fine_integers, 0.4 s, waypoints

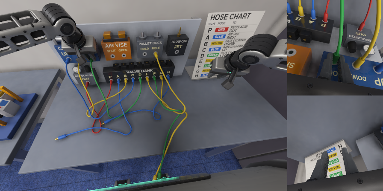R 448 -379 179, 47 -17 -87, 34 94 0, 30. L 592 182 223, 49 0 -87, 0 100 0, 13. Base. Head -7 52. Camera 113 -9 513, 61 -8 -79, -12 -99 0
44770,-37916,17926,4538,25858,-1153,3044,59218,18189,22296,-46,26273,50,1319,0,0,0,-1222,9067

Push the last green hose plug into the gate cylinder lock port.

44907,-37941,17819,4404,25861,-1126,3044,59041,18211,22379,-70,25989,18,3019,-31,-2,-2,-1228,9039
